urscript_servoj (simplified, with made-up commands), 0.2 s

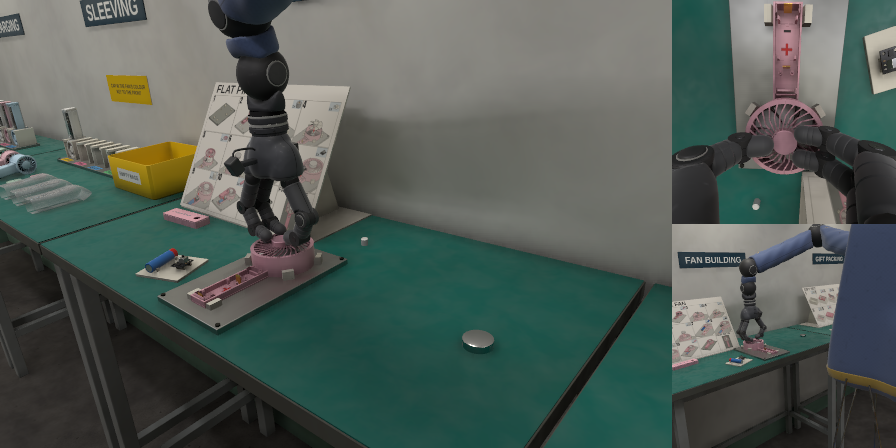R joints 111 28 -119 106 -68 13 88, 741 -121 51, -2 -1 -100, 21 98 -2, 21, tips 0 -23 158, 15 21 160, -15 21 159. Torso joints 594. Base. Camera 148 -634 376, 77 52 -36, 54 -84 -7
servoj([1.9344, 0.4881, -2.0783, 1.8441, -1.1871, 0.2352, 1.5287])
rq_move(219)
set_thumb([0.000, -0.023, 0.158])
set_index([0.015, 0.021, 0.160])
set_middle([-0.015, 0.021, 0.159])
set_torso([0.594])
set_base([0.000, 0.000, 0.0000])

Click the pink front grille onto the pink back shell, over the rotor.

servoj([1.9322, 0.4888, -2.0790, 1.8455, -1.1856, 0.2314, 1.5305])
rq_move(217)
set_thumb([0.000, -0.025, 0.158])
set_index([0.015, 0.022, 0.160])
set_middle([-0.015, 0.022, 0.159])
set_base([0.000, 0.000, 0.0002])
